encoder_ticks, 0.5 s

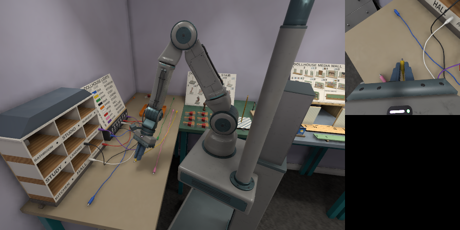R joints -9 27 17 140 -79 -18 25, 378 239 869, 10 50 -86, 98 -21 0, 11. Torso joints 515. Base. Camera -57 652 1426, 45 -75 -49, -86 -52 2
1951,2350,2236,3642,1151,1844,2335,11,515,0,0,2048

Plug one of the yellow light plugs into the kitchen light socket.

1572,2388,2049,3525,1721,1909,2262,0,515,0,0,2048
